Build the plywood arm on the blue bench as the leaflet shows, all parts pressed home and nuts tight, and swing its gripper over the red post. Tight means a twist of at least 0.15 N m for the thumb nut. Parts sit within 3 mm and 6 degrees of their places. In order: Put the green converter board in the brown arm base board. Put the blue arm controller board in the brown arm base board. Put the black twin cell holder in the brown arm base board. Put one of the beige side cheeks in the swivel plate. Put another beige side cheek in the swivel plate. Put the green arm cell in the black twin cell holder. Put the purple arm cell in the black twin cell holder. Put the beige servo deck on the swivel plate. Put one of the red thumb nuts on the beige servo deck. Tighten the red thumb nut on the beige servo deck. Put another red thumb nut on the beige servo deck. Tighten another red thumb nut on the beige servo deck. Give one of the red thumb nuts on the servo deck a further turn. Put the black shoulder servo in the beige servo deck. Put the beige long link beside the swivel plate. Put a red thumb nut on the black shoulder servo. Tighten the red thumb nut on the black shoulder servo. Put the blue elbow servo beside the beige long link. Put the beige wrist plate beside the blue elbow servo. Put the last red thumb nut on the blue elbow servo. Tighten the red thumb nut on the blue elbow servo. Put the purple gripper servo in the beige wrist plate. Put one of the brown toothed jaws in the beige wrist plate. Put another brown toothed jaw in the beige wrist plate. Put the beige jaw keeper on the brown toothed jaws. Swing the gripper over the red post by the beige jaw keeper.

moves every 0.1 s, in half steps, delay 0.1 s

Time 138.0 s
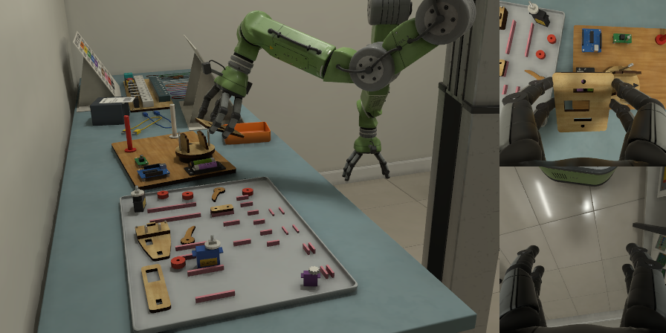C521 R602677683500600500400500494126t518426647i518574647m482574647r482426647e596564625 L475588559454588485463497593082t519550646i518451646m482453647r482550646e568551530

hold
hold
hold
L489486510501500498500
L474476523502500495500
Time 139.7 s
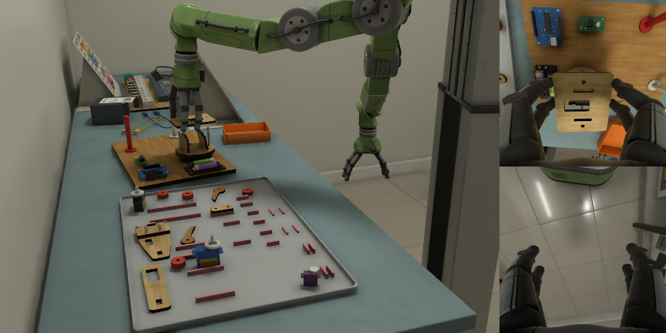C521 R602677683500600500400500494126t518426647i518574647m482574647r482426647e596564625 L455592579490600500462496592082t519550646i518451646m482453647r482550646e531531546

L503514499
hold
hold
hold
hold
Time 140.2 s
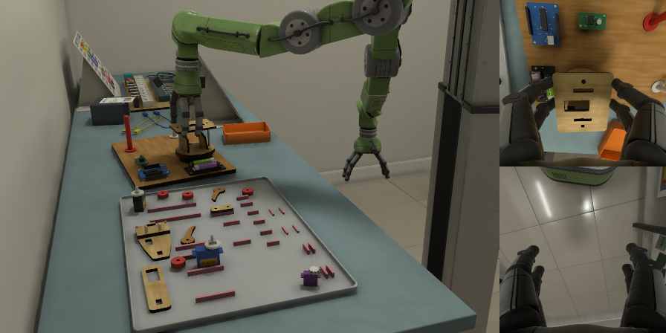C521 R602677683500600500400500494126t518426647i518574647m482574647r482426647e596564625 L455595579489599501462496592082t519550646i518451646m482453647r482550646e532532546

L503502497502500501500
L505506498
L504506500503500499500
L503504499
L501504498
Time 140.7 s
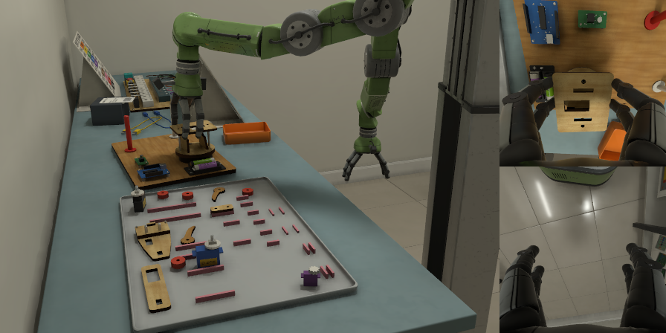C521 R602677683500600500400500494126t518426647i518574647m482574647r482426647e596564625 L456597580490599502462495592082t519550646i518451646m482453647r482550646e532533545

L502506496
L501504498
L503504497
hold
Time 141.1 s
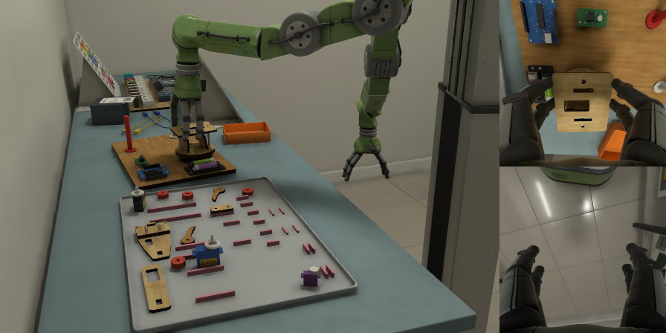C521 R602677683500600500400500494126t518426647i518574647m482574647r482426647e596564625 L455598580490599502462494592082t519550646i518451646m482453647r482550646e532533545

hold
L501498498
hold
hold
L501502498
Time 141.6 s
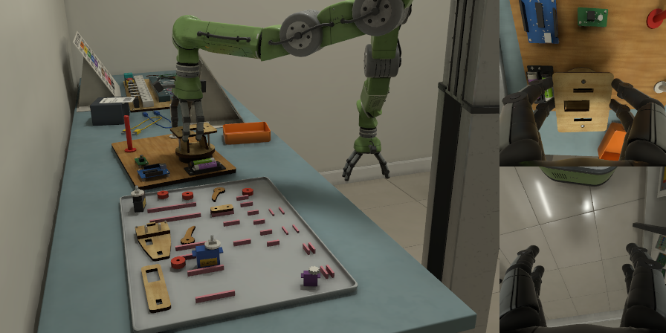C521 R602677683500600500400500494126t518426647i518574647m482574647r482426647e596564625 L455598579490599502462494592082t519550646i518451646m482453647r482550646e532534545

L501508498
L503510497
L503508497
L502510496
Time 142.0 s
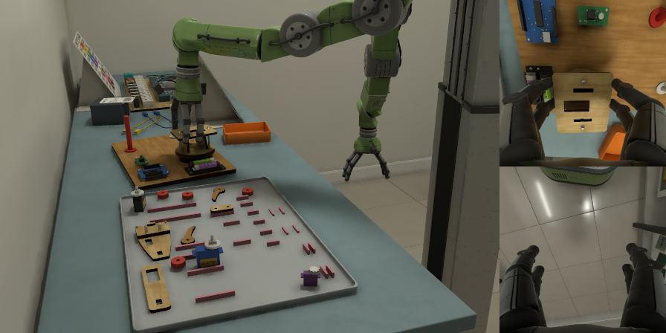C521 R602677683500600500400500494126t518426647i518574647m482574647r482426647e596564625 L456600580490599502462494592082t519550646i518451646m482453647r482550646e532534545

L501510498
hold
Lt500484499i500519497m500513497r500475496
Lt500486499i500512498m500505499r500485498
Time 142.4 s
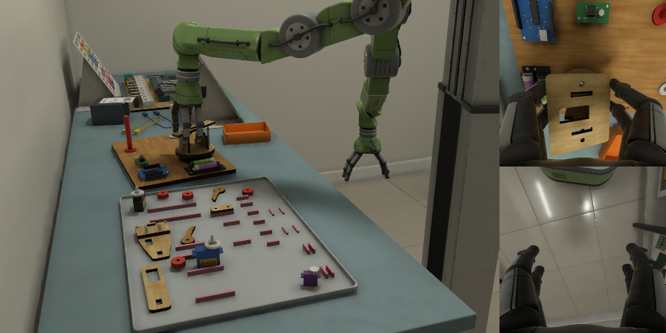C521 R602678683500600500400500494126t518426647i518574647m482574647r482426647e596564625 L456602580490599502462494592068t518546646i518462646m482466646r482541647e532534546

Lt500490500i500507500m501500500r500491500
Lt500492500i500504500m500496501r500495500
Lt500494500i500502501m500496501r500497500
Lt500495500i500501501m500496501r500498500
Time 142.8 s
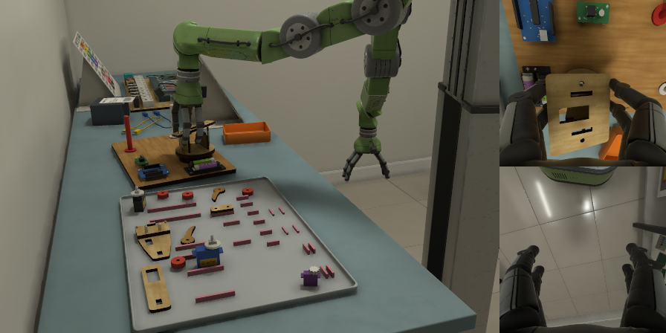C521 R602677683500600500400500494126t518426647i518574647m482574647r482426647e596564625 L456602580490599502462494593068t518546647i518461646m482464646r482542647e532535545

Lt500496500i500500501m500496501r500499500
Lt500497500
Li501500500m500499500r500499500
Lt500497500r500499500
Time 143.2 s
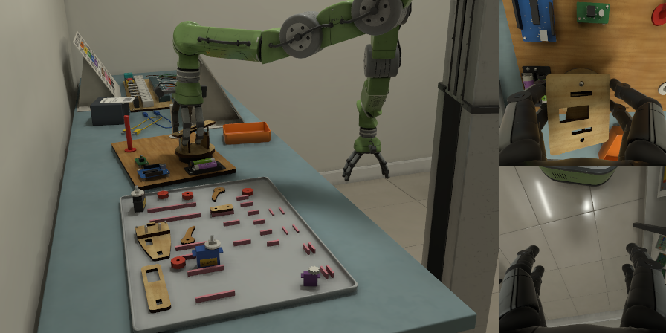C521 R602678683500600500400500494126t518426647i518574647m482574647r482426647e596564625 L456602580490599502462494593071t518546647i518459647m482460647r482543647e532534545

hold
Lt500497500m500499500r500499500
hold
Li500500499
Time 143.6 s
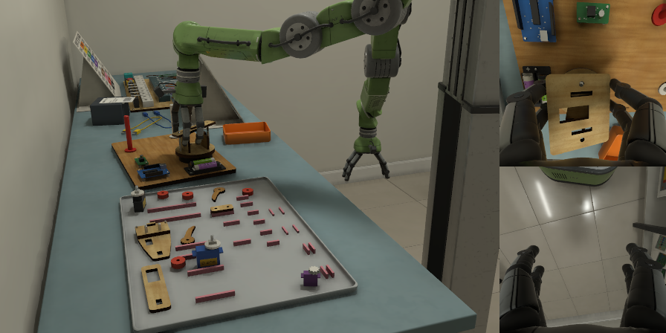C521 R602678683500600500400500494126t518426647i518574647m482574647r482426647e596564625 L456602580490599502462494593072t518546647i518458647m482460647r482543647e532534545

Lm500499500r500500499
Lt500498500
Li500500501
L502498495r500499500
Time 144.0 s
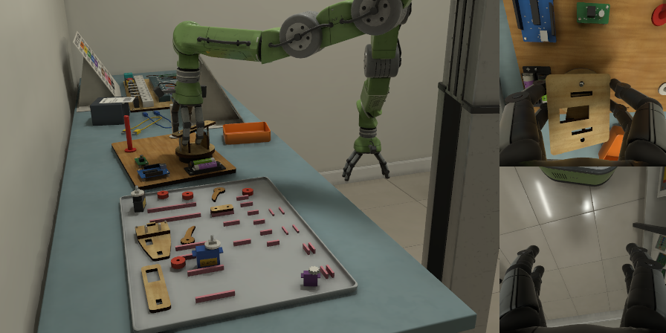C521 R602678683500600500400500494126t518426647i518574647m482574647r482426647e596564625 L455602580490599502462494593073t518547647i518458646m482460647r482544646e532534545

Lt500499500i500501500r500499500
Lt500500501i500500499r500500501
Lt500501500i500499499m500499500r500501500
Lt500501500i500497500m500497500r500502500
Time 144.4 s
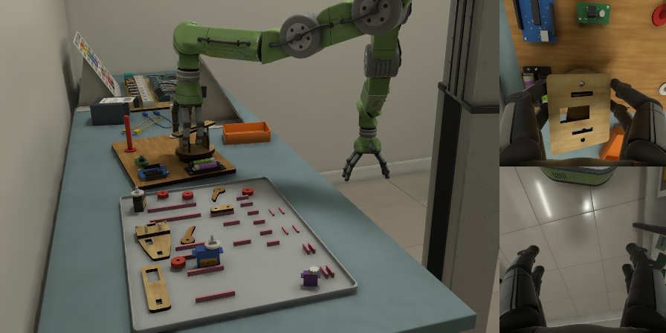C521 R602677683500600500400500494126t518426647i518574647m482574647r482426647e596564625 L456602580490599502462494593074t518548647i518458646m482459647r482545647e532534545

Lt500502500i500496500r500502500
Lt500505500i500493500m500493500r500505500
L503498497t500511499i500488500m500486500r500510500
L503498497502502501500t500509499i500488500m500486500r500510500
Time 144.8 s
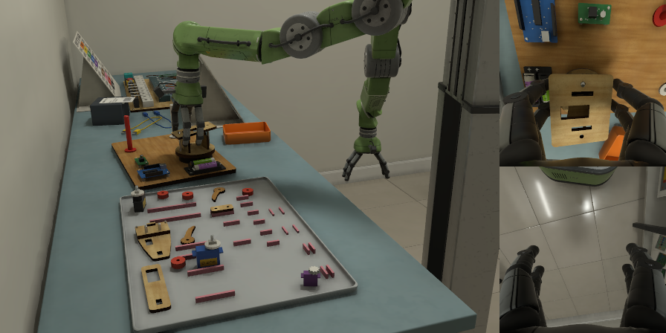C521 R602677683500600500400500494126t518426647i518574647m482574647r482426647e596564625 L456602579490599502462494592083t518552647i518453646m482455647r482548647e532534545

Lt500504500
hold
hold
hold
hold
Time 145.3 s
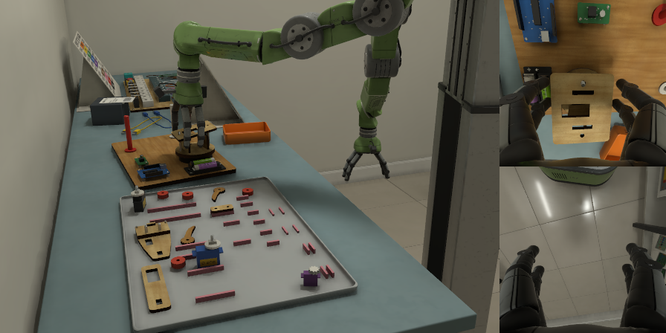C521 R602677683500600500400500494126t518426647i518574647m482574647r482426647e596564625 L456602579490599503463494593099t518558647i518443646m482443647r482557647e532535545

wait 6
L504494500501498492500
L508492501502498486500
L510488502504498482500
L512488503503498479500
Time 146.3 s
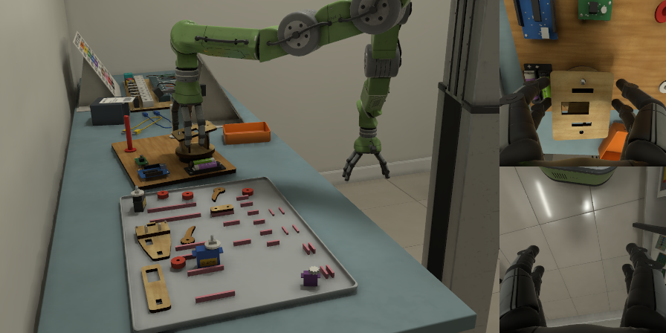C521 R602677683500600500400500494126t518426647i518574647m482574647r482426647e596564625 L456601580495600503462495592099t518558647i518442646m482443647r482557647e530533545

L512486503503498479500
L512486503503498479500
L510490502504498482500
L506490501503498488500
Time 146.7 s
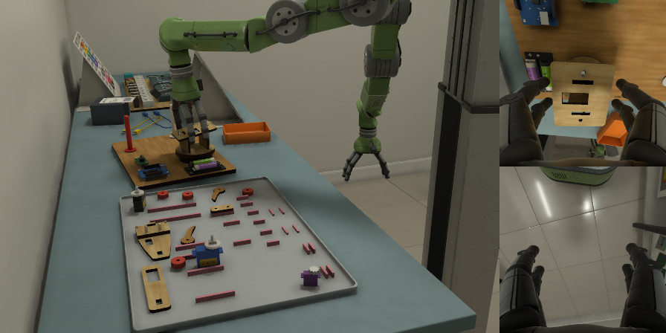C521 R602677683500600500400500494126t518426647i518574647m482574647r482426647e596564625 L459599581510599505460499592099t518558647i518442646m482443647r482557647e523525547

L505494498501500494500
hold
hold
hold
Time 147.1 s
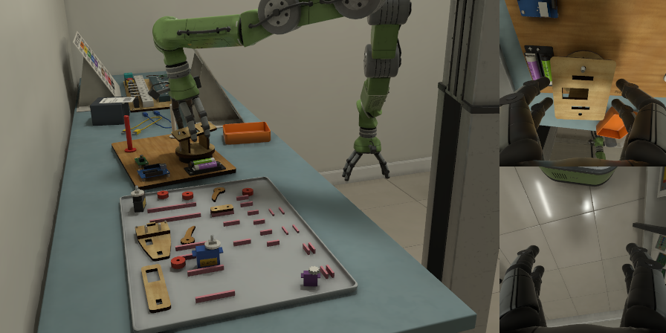C521 R602677683500600500400500494126t518426647i518574647m482574647r482426647e596564625 L460598581516599506460501592099t518558647i518442646m482443647r482557647e520521548

hold
Lt500492500i500507501m500505500r500495500
Lt500486500i500512501m500511500r500489500
Li500513500m500512500r500488500
Lt500501500i500502500m500502500r500498500
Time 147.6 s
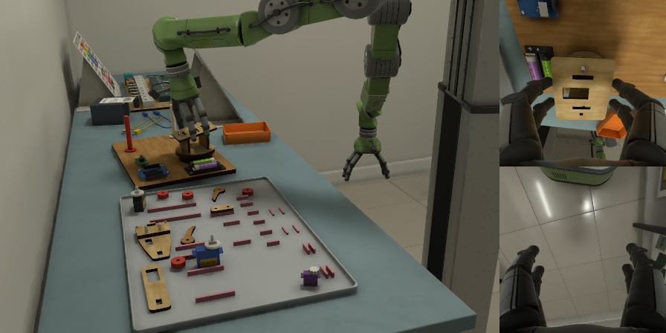C521 R602677683500600500400500494126t518426647i518574647m482574647r482426647e596564625 L460598581515599506460501592085t518550647i518449647m482448647r482551647e520521548

Lt500496500i500510500m500509500r500492500
Lt500489500i500519500m500518500r500483500
Lt500485499i500523499m500522499r500478499
Li500521499
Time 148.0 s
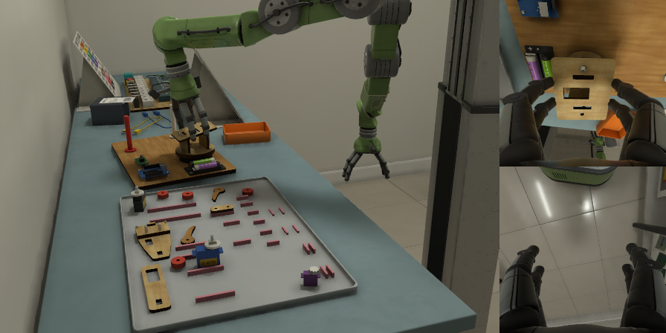C521 R602677683500600500400500494126t518426647i518574647m482574647r482426647e596564625 L460598581515599506460501592083t518550647i518451647m482451647r482549647e520521548

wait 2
L503498499504498502500t500487500
L503498499505498504500
L503498499502498505500
L504498500499500506500
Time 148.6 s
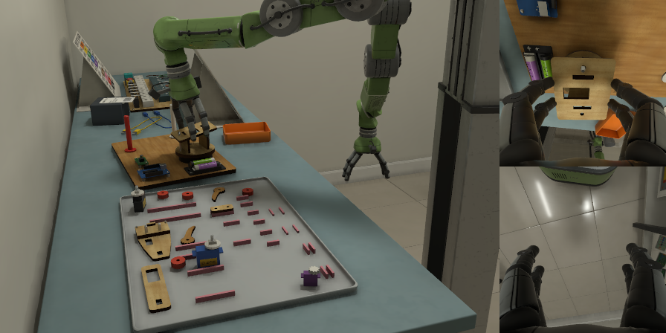C521 R602677683500600500400500494126t518426647i518574647m482574647r482426647e596564625 L460598581514599508459499591083t518549647i518451647m482451647r482549647e521523547

L504500500497500507500
L504502500496500509500
L504502500496500509500
L504504500496500509500
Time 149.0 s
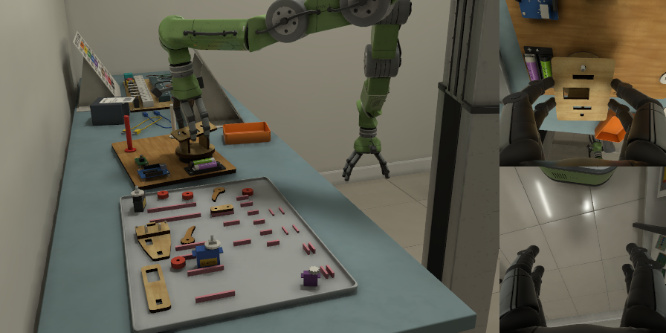C521 R602677683500600500400500494126t518426647i518574647m482574647r482426647e596564625 L460598581509599506458498591083t518549647i518451647m482451647r482549647e525526547

L504504500497502507500
L503502499498502505500
hold
hold
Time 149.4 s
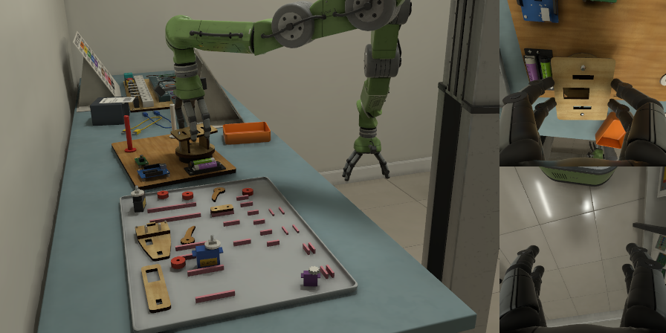C521 R602677683500600500400500494126t518426647i518574647m482574647r482426647e596564625 L460599582504600504459498591083t518549647i518451647m482451647r482549647e528529547

hold
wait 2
L503502497498502504500
L503504497496502509500
L503504499495502511500
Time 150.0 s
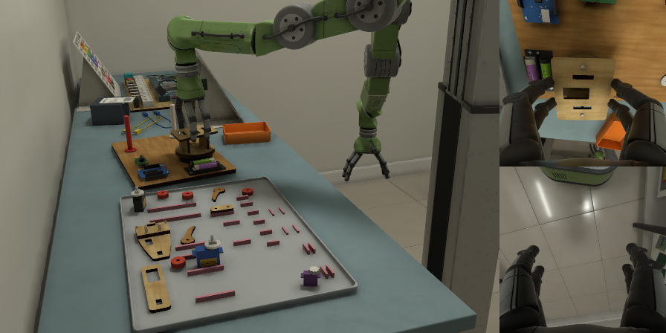C521 R602677683500600500400500494126t518426647i518574647m482574647r482426647e596564625 L460599582502600503459498591083t518549647i518451647m482451647r482549647e528530547

L503504499496500509500
L503506499
L502506496
L502504496
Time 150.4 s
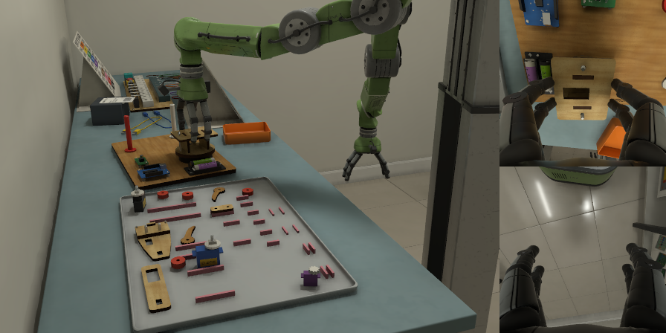C521 R602677683500600500400500494126t518426647i518574647m482574647r482426647e596564625 L460600582497600500459498591083t518549647i518451647m482451647r482549647e531532547

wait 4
L503502497t500493500i500511500m500510500r500489500
L502500496500500500500t500499500i500500501m500500501r500500501
Lt500501500i500499500m500499500r500501500
L502498496t500502500i500499500m500499500r500502500
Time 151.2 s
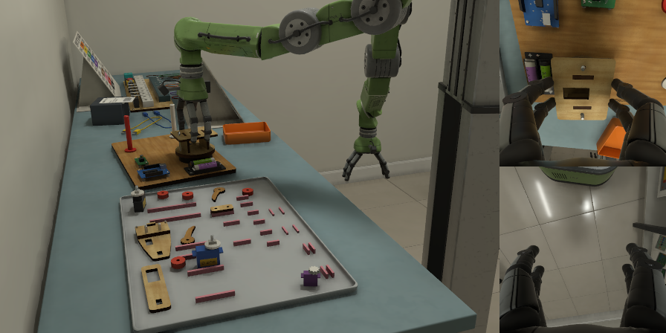C521 R602677683500600500400500494126t518426647i518574647m482574647r482426647e596564625 L460600582496600501459498591085t518550647i518449647m482449647r482550647e531533547

L503492497t500502500i500498500m500498500r500502500
L503482497t500503500i500497500m500497500r500502500
L503458499t500505500i500495500m500495500r500504500
L503442499t500504500i500497500m500497500
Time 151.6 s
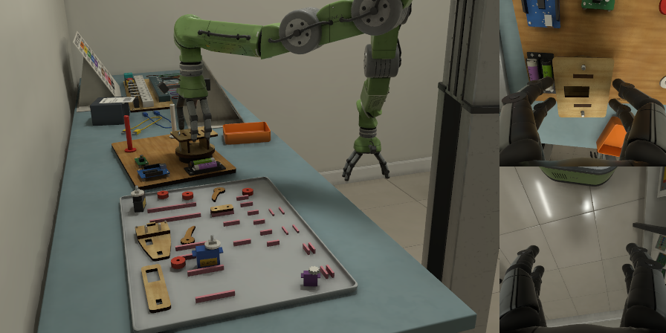C521 R602677683500600500400500494126t518426647i518574647m482574647r482426647e596565625 L460598581496600500459498591090t518553647i518447647m482447647r482553647e532532547

L501454498t500502500
L501482498500500500500
hold
hold
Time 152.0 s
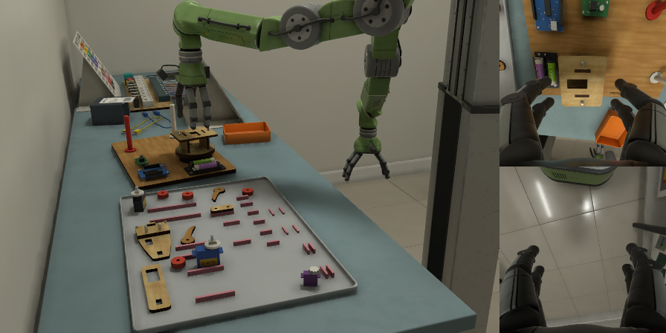C521 R602677683500600500400500494126t518426647i518574647m482574647r482426647e596564625 L460590582496600501459498591095t518556647i518445647m482445647r482556647e532530547

L503500497
hold
hold
hold
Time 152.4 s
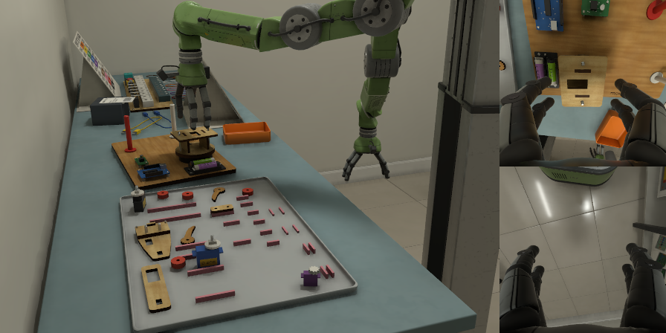C521 R602677683500600500400500494126t518426647i518574647m482574647r482426647e596564625 L460591581496600501459498591095t518556647i518445647m482445647r482556647e532530547

L500498485502484501500t500493500i500504500m500505500r500495500
L499498469502464501500t500487500i500510500m500510500r500490500
L499498453502448501500i500510500m500511500r500489500
L500498447504440502500i500511500m500511500r500489500
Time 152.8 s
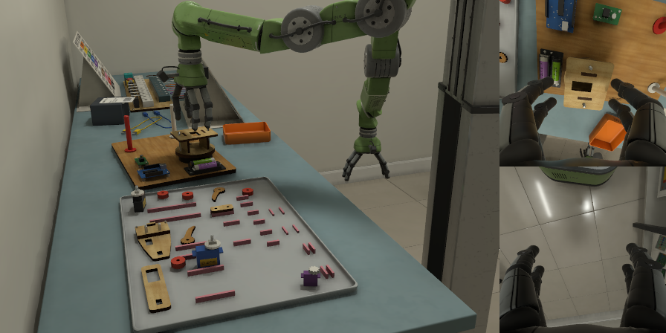C521 R602678683500600500400500494126t518426647i518574647m482574647r482426647e596564625 L460590578496600501444497583081t518547647i518450647m482451647r482550647e533531545

L499498445504436502500t500497500i500511500m500512500r500489500
L499498445502434501500t500497500i500511500m500512500r500488500
L499498445503434499500t500495500i500512500m500512500r500488500
L499500445504434500500t500493500i500512500m500512500r500488500
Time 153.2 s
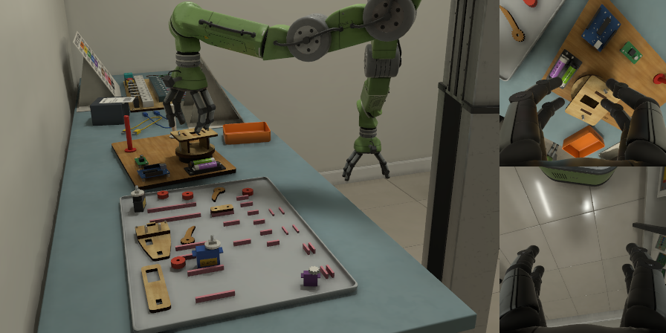C521 R602677683500600500400500494126t518426647i518574647m482574647r482426647e596564625 L459590566494600501412494548063t518542647i518463647m482464647r482537647e535535539

L498498446504434502500t500488500i500512500m500507500r500489500
L499498445504436502500t500488500i500506500m500506500r500494500
L499498445504436500500m500502500r500499500
L499500445504436500500t500496499i500509498m500510498r500491498
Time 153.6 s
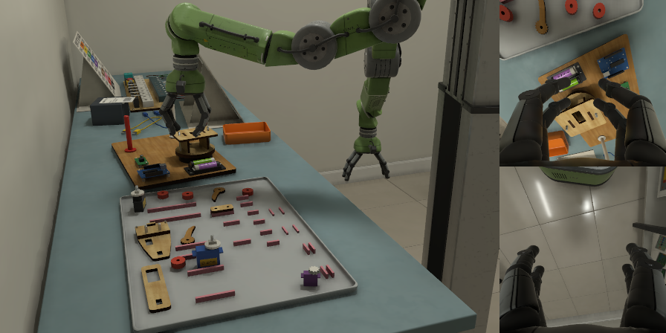C521 R602677683500600500400500494126t518426647i518574647m482574647r482426647e596564625 L459590555493600501400493501039t518529647i518474647m482473647r482526647e536539534

L496498446504434500500t500497500i500502500m500502500r500498500
L498498446504434500500t500496499i500505499m500505499r500495499
L499498445504436502500t500490498i500510497m500510497r500490497
L499500445504436502500t500499500i500498500m500498500r500502500
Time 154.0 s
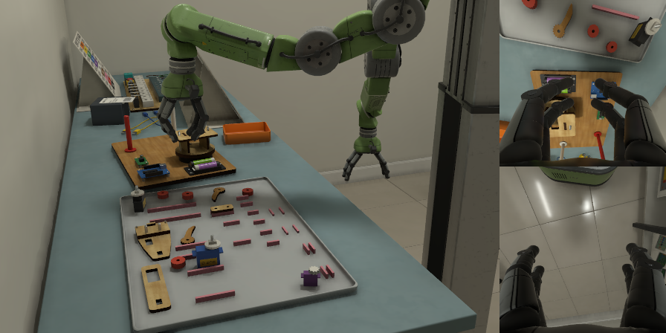C521 R602677683500600500400500494126t518426647i518574647m482574647r482426647e596564625 L458590543492600502411494454029t518524646i518479646m482479646r482521646e537541529

L498498446506434501500
L499498449506434501500t500504501
L500500456506436501500
L500500465506436501500
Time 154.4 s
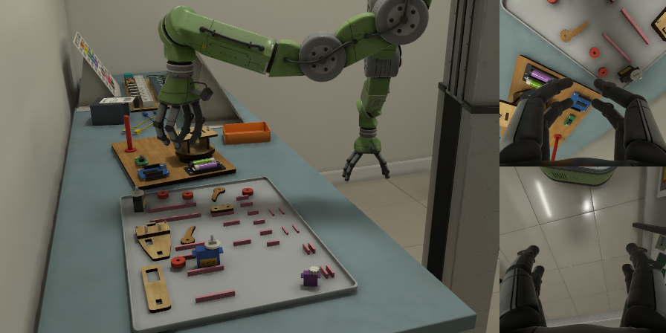C521 R602677683500600500400500494126t518426647i518574647m482574647r482426647e596564625 L457590532491600502443496418030t518524646i518477646m482477646r482523646e538543525

L500502471506436501500
L500510471504442500500
L499544462503464499500
L499576458
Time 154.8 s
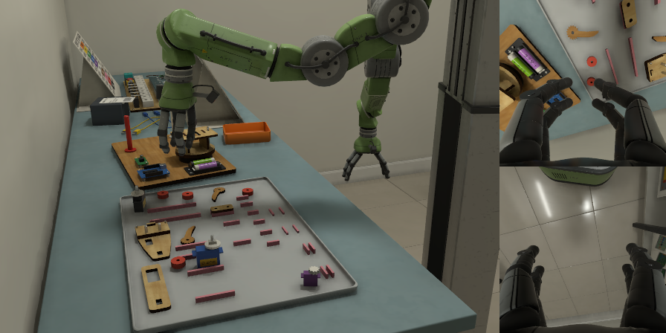C521 R602677683500600500400500494126t518426647i518574647m482574647r482426647e596564625 L456592526490599502483500402031t518524646i518477646m482476646r482524646e538545522

L501580470
L501560487
L503532499
L504510502
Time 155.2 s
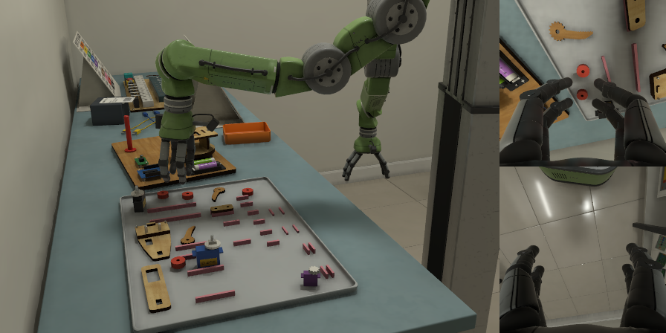C521 R602677683500600500400500494126t518426647i518574647m482574647r482426647e596564625 L456607521491600502485500401031t518524646i518477646m482476646r482524646e539549519

hold
hold
hold
L503512499
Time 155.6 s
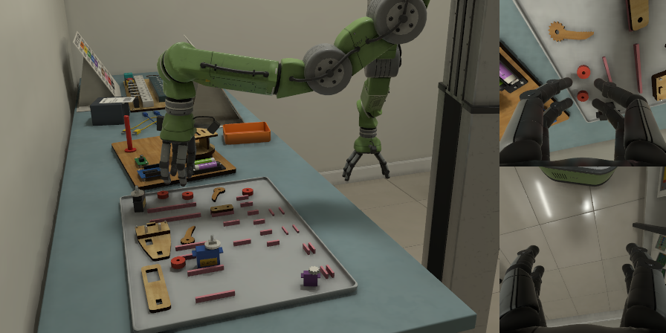C521 R602677683500600500400500494126t518426647i518574647m482574647r482426647e596564625 L456607521490599501485500401031t518524646i518477646m482476646r482524646e540549520

L503522497499500502500
L503528497
L503528499
L503526499
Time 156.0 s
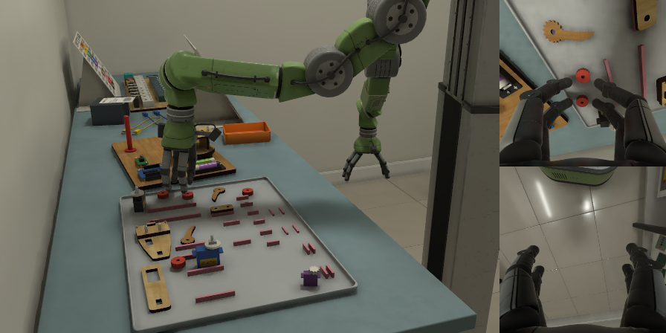C521 R602677683500600500400500494126t518426647i518574647m482574647r482426647e596564625 L457612521490599501485499401031t518524646i518477646m482476646r482524646e540550520

L502522501
L501516498
L503514499
hold
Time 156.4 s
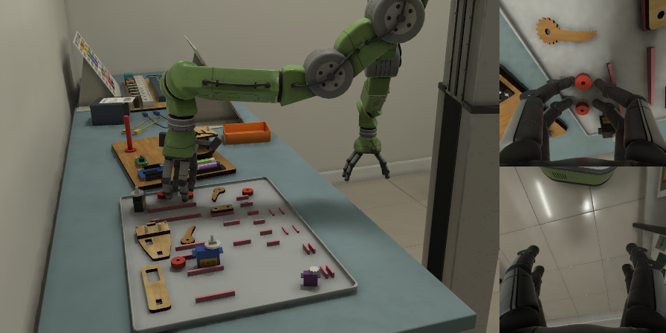C521 R602677683500600500400500494126t518426647i518574647m482574647r482426647e596564625 L456617521490599501485499401031t518524646i518477646m482476646r482524646e540551520

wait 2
Lt500498500i500502500m500502500r500498500
Lt500495500i500505500m500504500r500496500
hold
Lt500495500i500505500m500504500r500496500
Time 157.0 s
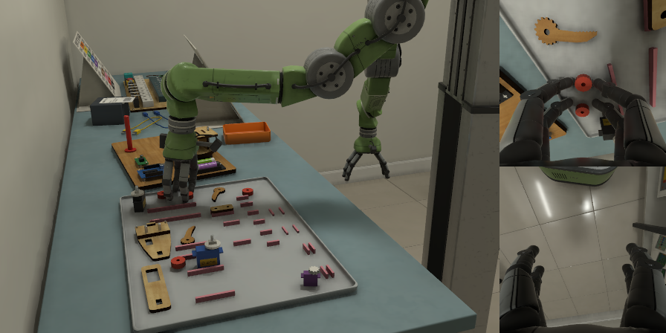C521 R602677683500600500400500494126t518426647i518574647m482574647r482426647e596564625 L457617521489599501485499401028t518522646i518478646m482478646r482522646e540551520

Lt500495500i500505500m500504500r500496500
Lt501500500i500501500m500504500r500496500
Lt500499499i500502499m500500501r500500501
Lt500494498i500509497m500506498r500494498
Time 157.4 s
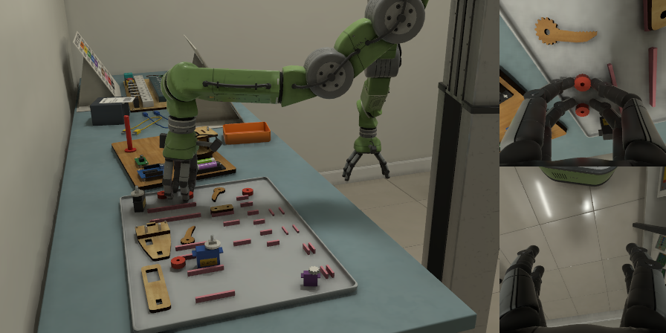C521 R602677683500600500400500494126t518426647i518574647m482574647r482426647e596564625 L457617521489599501485499401022t518518647i518481647m482482646r482518646e540551520

Lt500488496i500517494m500513495r500487495
Lt500485495i500521492m500518492r500482492
hold
Lt500485494i500521491
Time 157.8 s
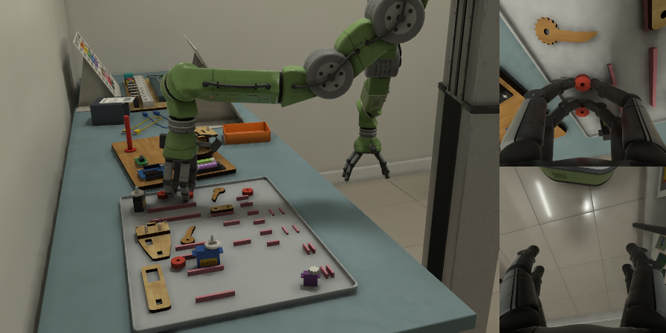C521 R602677683500600500400500494126t518426647i518574647m482574647r482426647e596564625 L457617521489599501485499401018t519517646i518482646m482493642r482507642e540551520

Lm500507497r500493497
Li500521492
hold
hold
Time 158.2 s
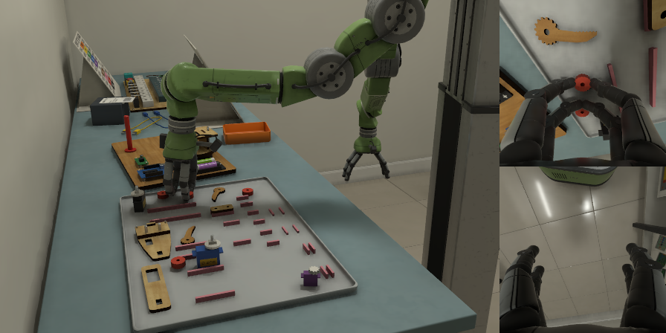C521 R602677683500600500400500494126t518426647i518574647m482574647r482426647e596564625 L457617521489599501485499401018t519517646i518482646m482494642r482506642e540551520

hold
L501496498t500487495i500520492m500506498r500494498
L501490498
L500484500i501519492r500495498
L502478501i501519493m500505498
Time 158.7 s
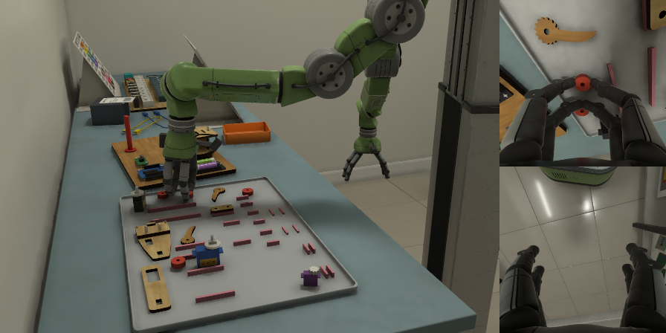C521 R602677683500600500400500494126t518426647i518574647m482574647r482426647e596564625 L457617521489599501485499401018t519517646i518482646m482494642r482506642e540551520

L502460501t500488495i501518493m500504498r500496498
L503440499t500488496i501517494
L503428499t500489496i501517494m500503499r500497499
L503430499i501517494
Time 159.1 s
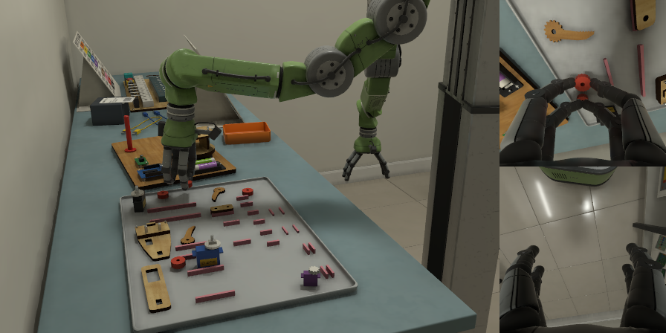C521 R602677683500600500400500494126t518426647i518574647m482574647r482426647e596564625 L456608521489599501485499401018t519517646i518482647m482494643r482506643e541550520

L500440500i501516494
L500454500t499490496i501515494m500502499r500498499
L501474498i501515494
L503490499i501514495m500501500r500499500
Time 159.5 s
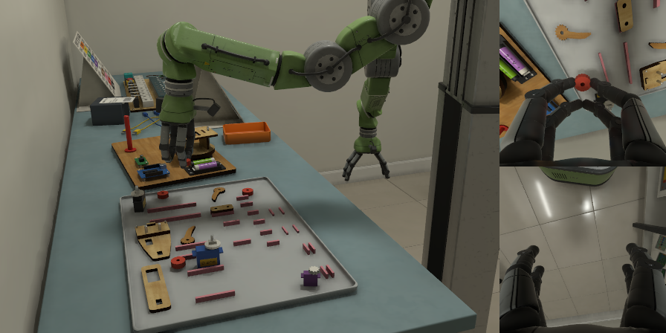C521 R602677683500600500400500494126t518426647i518574647m482574647r482426647e596564625 L457596521489599501485499401018t519517646i518482647m482493643r482506643e539547520

L503498499t500491497i501514495
Li501514495
Li501514495
Li501513495m500501499r500499499
